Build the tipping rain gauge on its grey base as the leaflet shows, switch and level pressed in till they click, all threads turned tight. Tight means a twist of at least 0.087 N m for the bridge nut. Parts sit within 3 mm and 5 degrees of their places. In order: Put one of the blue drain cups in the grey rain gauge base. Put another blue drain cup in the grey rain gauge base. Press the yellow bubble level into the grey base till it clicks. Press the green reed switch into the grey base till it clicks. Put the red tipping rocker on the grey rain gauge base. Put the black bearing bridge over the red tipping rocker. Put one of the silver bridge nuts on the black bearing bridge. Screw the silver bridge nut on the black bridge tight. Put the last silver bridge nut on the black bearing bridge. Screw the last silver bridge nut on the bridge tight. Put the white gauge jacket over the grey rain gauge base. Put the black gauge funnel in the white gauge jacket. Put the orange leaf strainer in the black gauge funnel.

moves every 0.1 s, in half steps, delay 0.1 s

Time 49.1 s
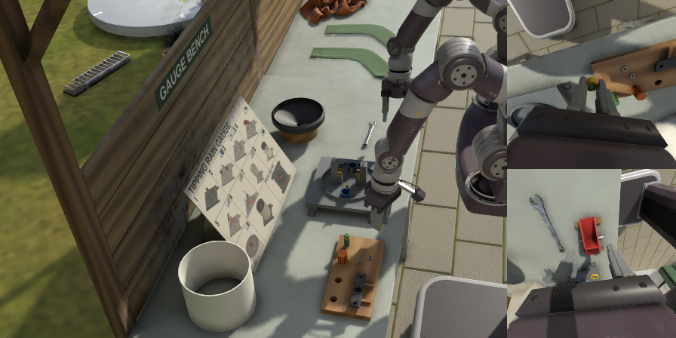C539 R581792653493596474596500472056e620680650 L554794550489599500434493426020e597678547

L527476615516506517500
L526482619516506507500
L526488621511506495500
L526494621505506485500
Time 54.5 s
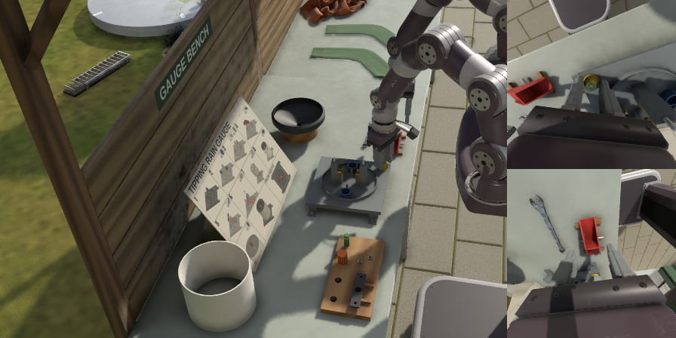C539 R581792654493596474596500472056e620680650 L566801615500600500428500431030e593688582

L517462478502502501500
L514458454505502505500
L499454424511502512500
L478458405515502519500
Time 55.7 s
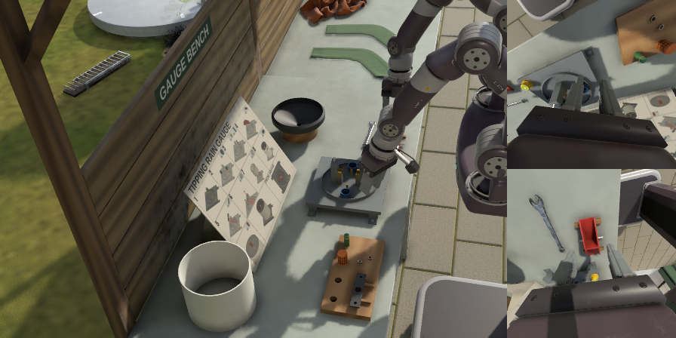C539 R581792653492596474596500472056e620680650 L548783566480598508424490435030e602673550

L445512404488500476500
L451520423492502481500
L459528446495500489500
L472530467
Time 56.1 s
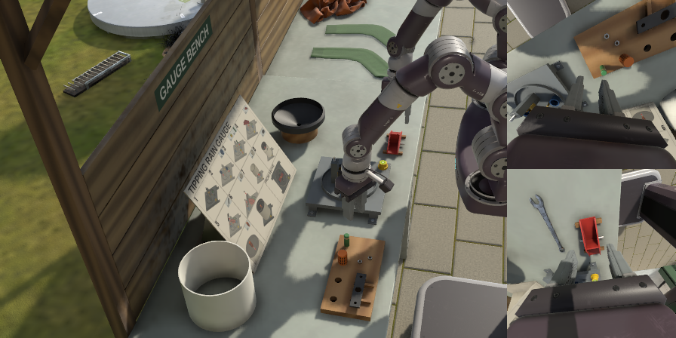C539 R581792653492596474596500472056e620680650 L536785547498600501422499437030e586678545

L486524485498500500500
L497516497
hold
hold
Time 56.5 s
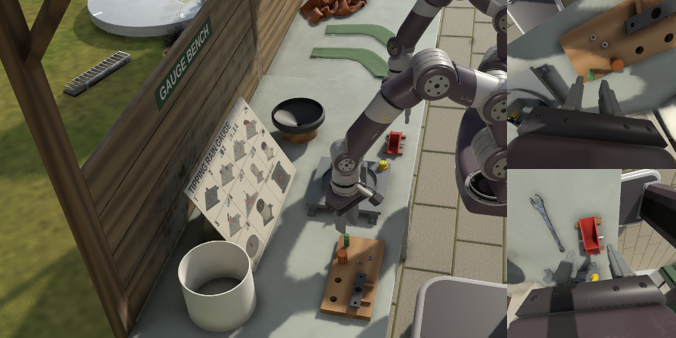C539 R581792653492596474596500472056e620680650 L532790542500600500422500437030e580682544

hold
hold
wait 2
L502508500500500500497
L502518500
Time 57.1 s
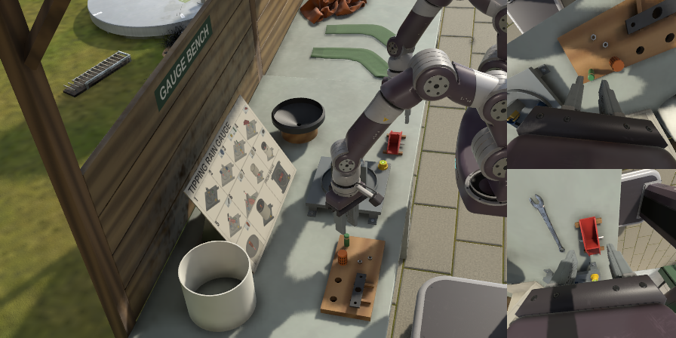C539 R581792653493596474596500472056e620680650 L532791543499600500422500437029e580682544

L502528500
L502536500
L502536500
L502532500
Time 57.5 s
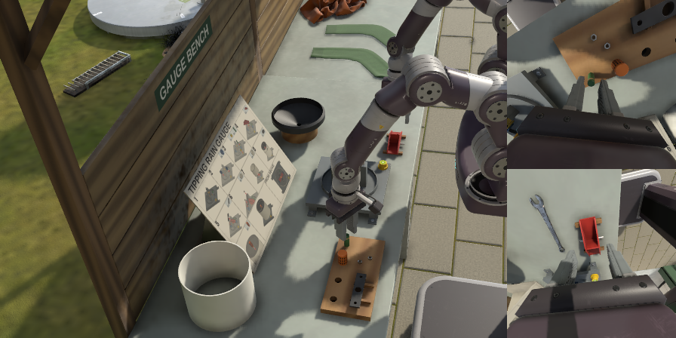C539 R581792653493596474596500472056e620680650 L532798542500600500423500437027e576686544

L502522500
L502514501
hold
L502500500
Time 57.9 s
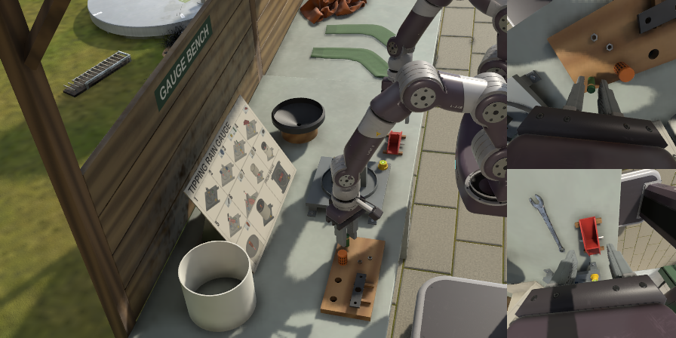C539 R581792653493596474596500472056e620680650 L532803543500600500423500437027e573689544

hold
hold
L502498500500500500473
hold
hold
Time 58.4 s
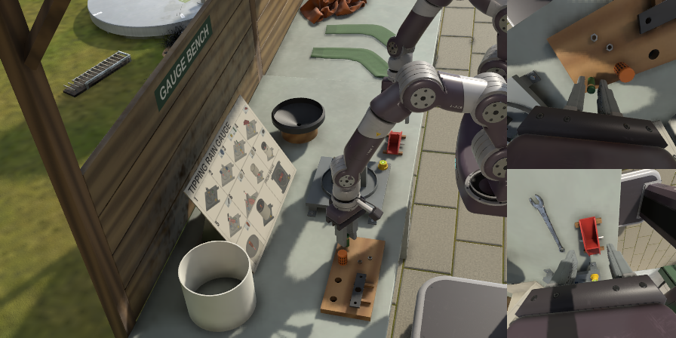C539 R581792653493596474596500472056e620680650 L532803542500600500423500437013e573689544

hold
L502496500
L502484501
L503466503500502502500
L500438518499510506500
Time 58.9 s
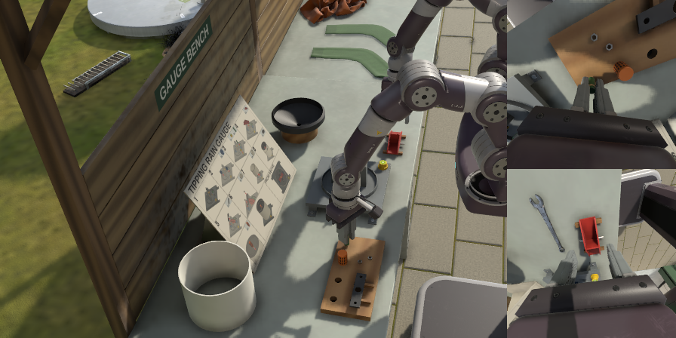C539 R581792653493596474596500472056e620680650 L532801543500600500423500437013e574688544

L498416537500516510500
L498410562502522516500
L497414583503526524500
L494424598504528526500
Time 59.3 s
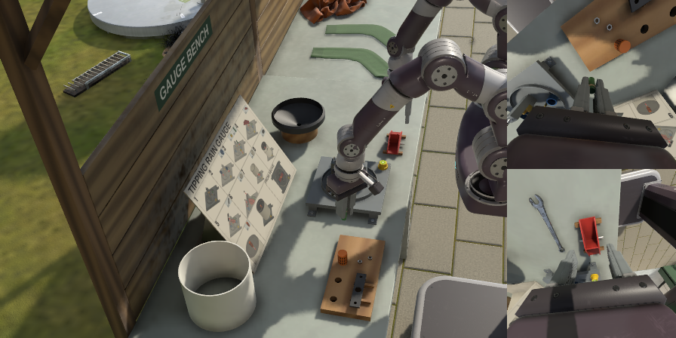C539 R581792653493596474596500472056e620680650 L531783553489599501415491448013e585679547

L494434608505530523500
L498446615508534517500
L501458619506534507500
L502474623501532496500
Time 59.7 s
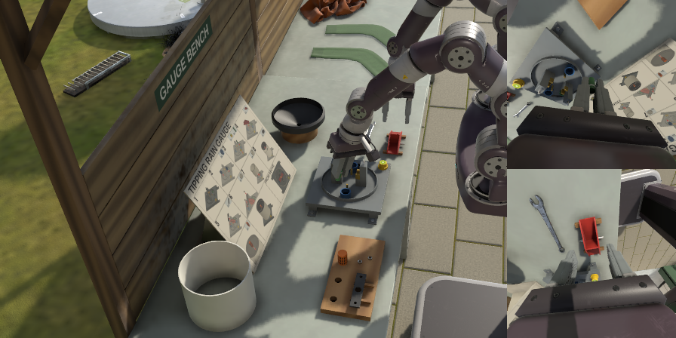C539 R581792653493596474596500472056e620680650 L531770576475597508408479468013e597673553

L504492624497532486500
L507518619493530479500
L509542609488528476500
L507566585489524478500
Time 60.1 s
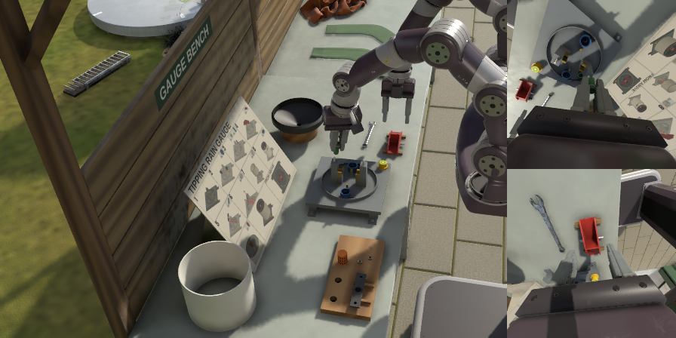C539 R581792653492596474596500472056e620680650 L532771602488599507401489490013e590676564

L507582558490518482500
L505580532493510489500
L505566513
L503546503500502498500
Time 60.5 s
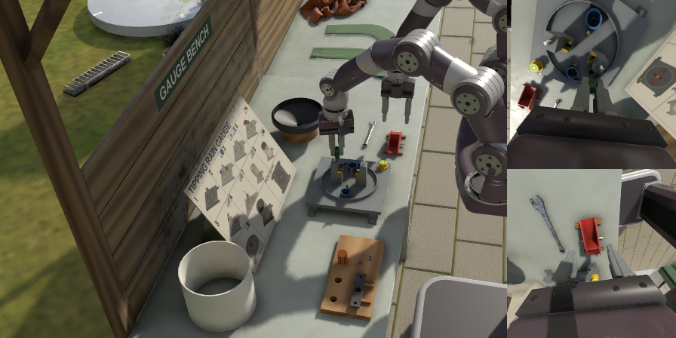C539 R581792654493596474596500472056e621680650 L533787613500600500400500502013e579689578

L502530500
L501514498
hold
hold
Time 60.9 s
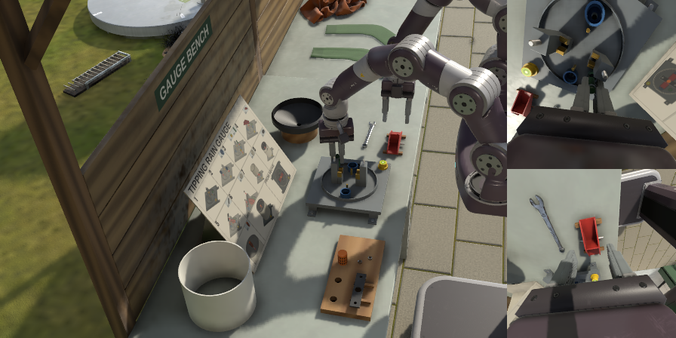C539 R581792653493596474596500472056e621680650 L533793613501600500400501502013e576693580

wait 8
R501498498
R501498496
hold
hold
hold
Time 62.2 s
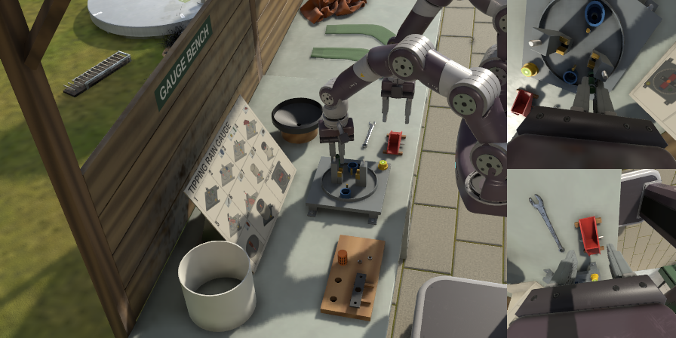C539 R581792653493596474596500472056e620680650 L533793613501600500400501502013e576693580

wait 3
R501512496 L501506498502500501500
R500528490498500500500 L500514498
R499538486 L500516500500500502500
R497542486500502502500 L500514500
R499534488 L501512498
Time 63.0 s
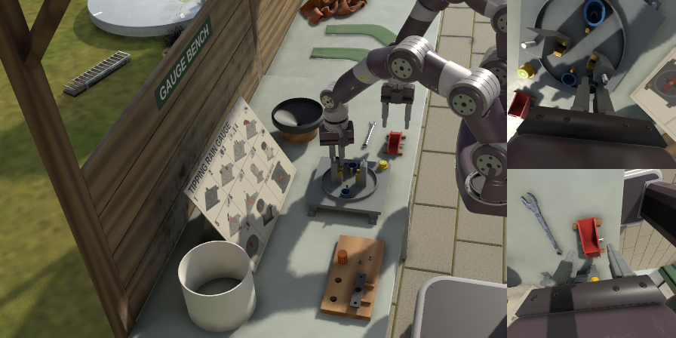C539 R581798652493596473596500472056e617683651 L533795613500600501400500502013e576694580

R502522491 L503512497
R501510496 L503516497
L502514500
L502506500
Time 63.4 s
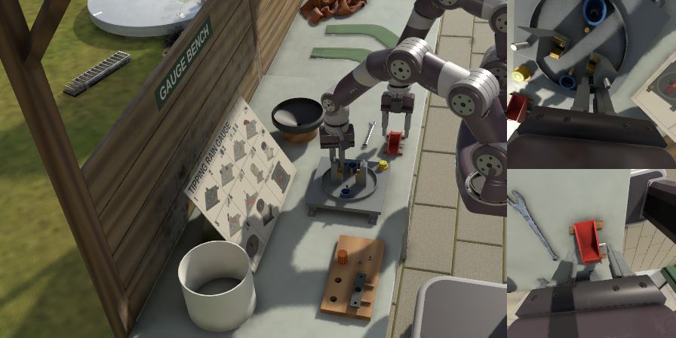C539 R580803650492596473596500472056e614687652 L533798613500600500400500502013e575696581

hold
hold
hold
L501506498
L501508498
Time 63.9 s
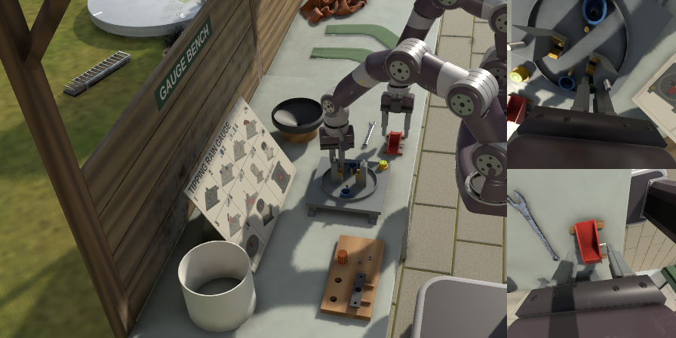C539 R580803650492596473596500472056e614687652 L532799613500600500400500502013e575696581

L501514498
L501516498
L501518498
L502516500
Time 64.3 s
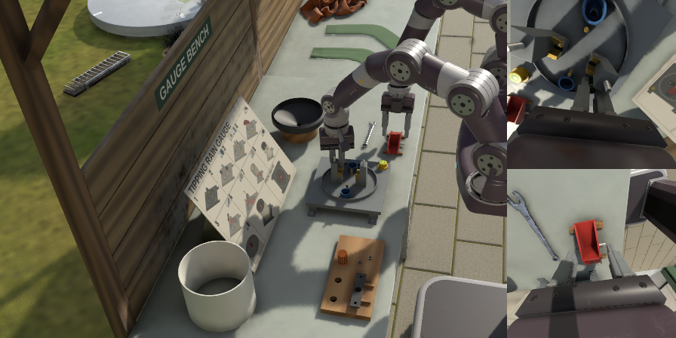C539 R580803650491596473596501472056e614687652 L532799613499600501400499502013e574696581

L502512500
L502508500
L502504500
L502500500
L502498500
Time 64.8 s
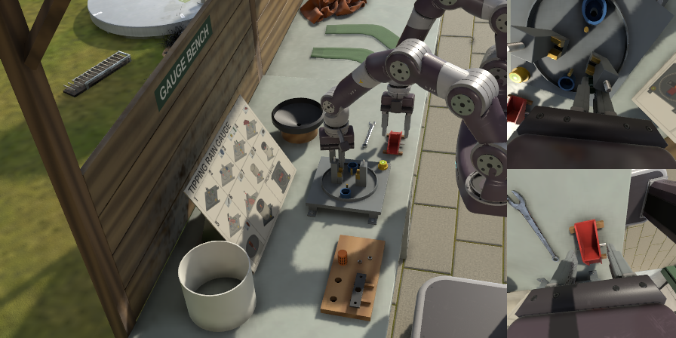C539 R580803650492596473596501472056e614687652 L532799613500600501400500502013e575696581

L502496500
hold
hold
R501498498500500500469 L502496500500500500510
L502496500500500500509
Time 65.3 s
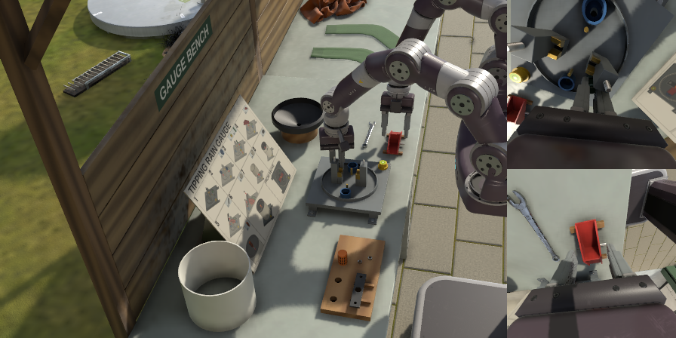C539 R580803650492596473596500472056e615687652 L532799613500600501400500502013e575696581

hold
hold
R501492498 L501492498
R501476498 L501478498
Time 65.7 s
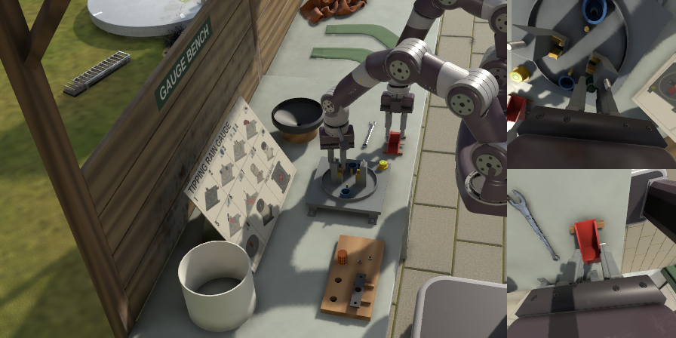C539 R580803650492596473596500472033e614687652 L532799613500600500400500502022e575696581

R491456486498500500490 L501462498500496500500
R471438464496498501500 L503446497502490500500
R452430441496498501500 L501428496504476501500
R440428426494500501500 L501410487504460501500
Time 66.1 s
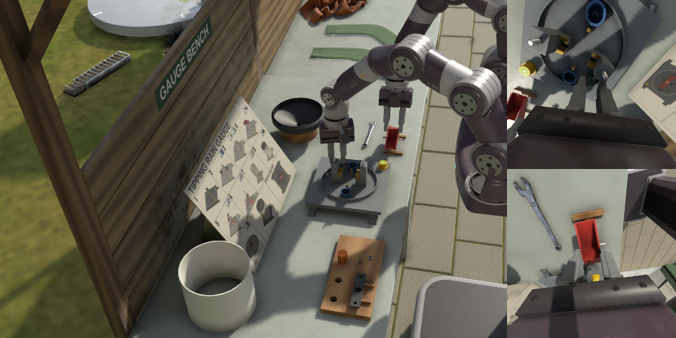C539 R577795646492596472596500472033e617682648 L533791613500600501400500499022e577692579

R432432417492500502500 L502398473504446501500
R429438414490500502500 L503396458507434503500
R428444412491500504500 L503408440507428503500
R426446410491500504500 L502426421507426504500
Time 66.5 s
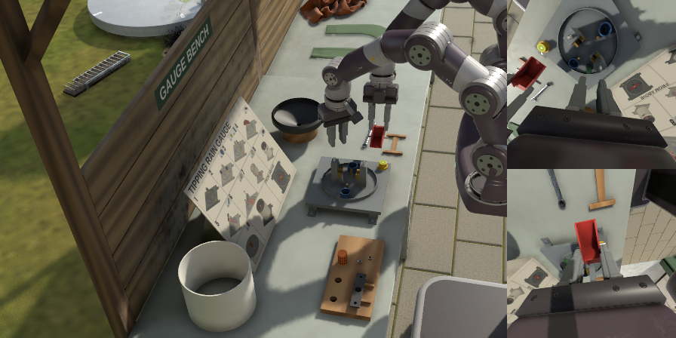C539 R563781630491595469596500472033e616677640 L533771608497600505408499462022e585680570

R426454410491500504500 L504446411508424506500
R429464414492502502500 L505466405506424507500
R438478426494502501500 L504484401504424507500
R452498441497500503500 L505498398502424508500
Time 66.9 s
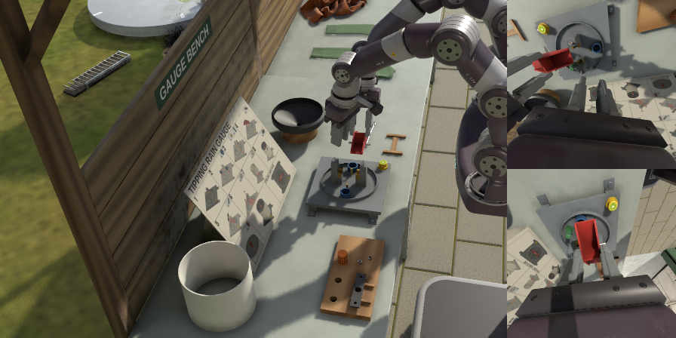C539 R547771611490593464596499472033e610678634 L533758590489599507442500419022e595671558

R469514462 L506506400502424508500e528486469
R488520484 L506514402500424508500
R497516497 L506520402498424509500
L506526402496424509500
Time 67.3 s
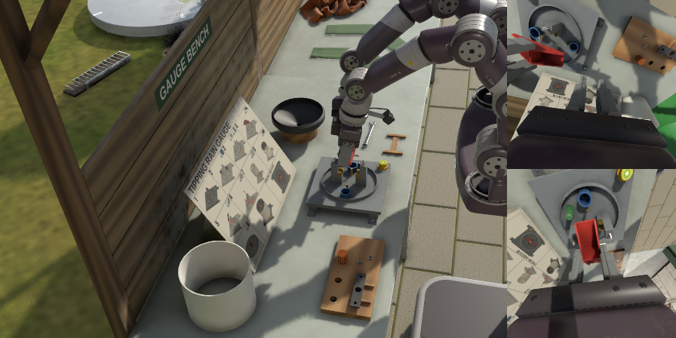C539 R540773602489592463596500472033e604681631 L533759568481598501495500400022e602668551

L508530402496424509500
R502498501 L508536400496424509500
L507542398494424508500
L509548397492424508500
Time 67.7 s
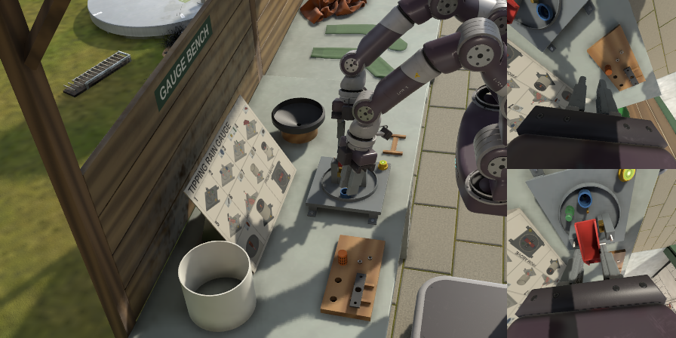C539 R540774602489592463596500472033e603682630 L534766547478597488549500413022e603669547

L509552397491426506500
L511558397491432506500
L510560403491442504500
L509560414493454504500
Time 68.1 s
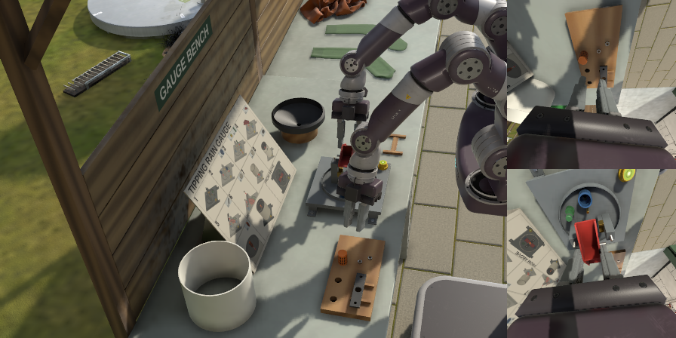C539 R540774602489592463596500472033e603682631 L536778525485595473587500451022e594675543

L505556431495470503500
L503550450
L503540467
L502528481498500500500
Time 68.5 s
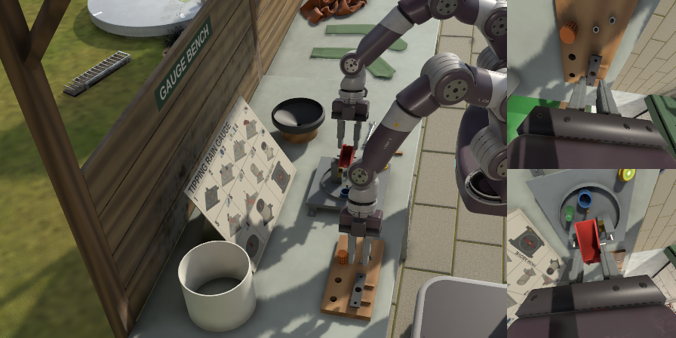C539 R540774602489592463596500472033e603682630 L536790509491594467596500472022e586683538

L503518493
hold
hold
hold
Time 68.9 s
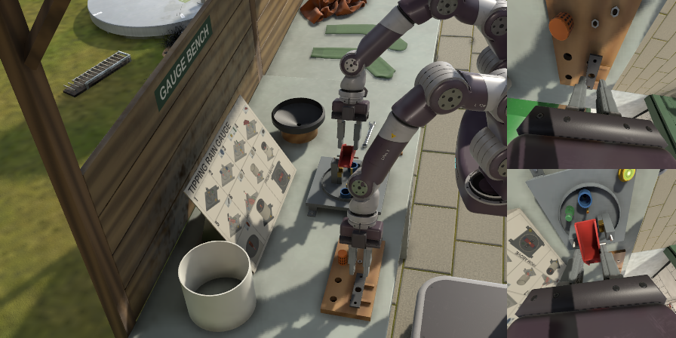C539 R540774602489592463596500472033e603682630 L536794507491594466596499473022e583686536

hold
hold
R503498503
L503498503
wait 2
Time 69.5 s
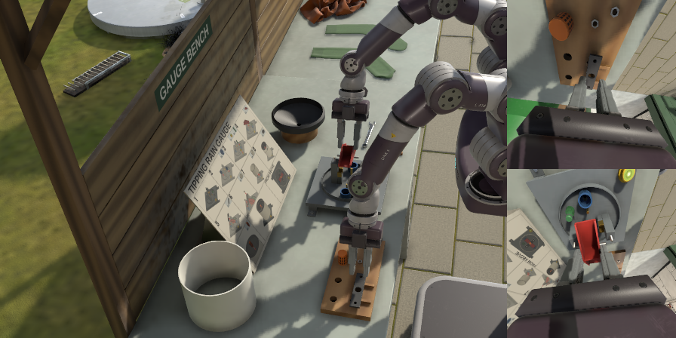C539 R540774602489592463596500472033e603682631 L536795507491594466596499472022e583686536

hold
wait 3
R504508499 L501510496500500500520
R507520496 L500524490
R505532497 L496538484502500501500
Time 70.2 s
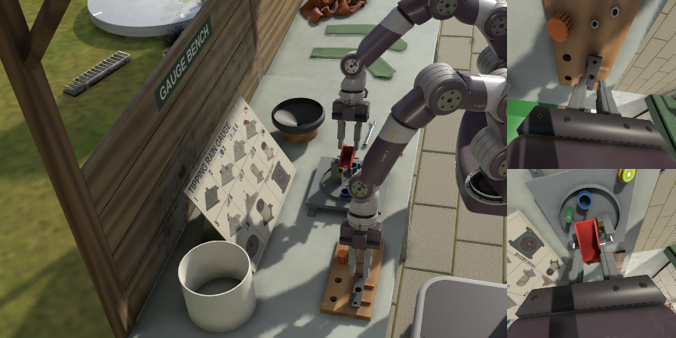C539 R540775602489592463596500472033e603682630 L536796506491594466596499472037e583686536

R504538499 L496544482
R502542501 L499536486
R503540503499500502500 L501522494
R505532503 L501508498
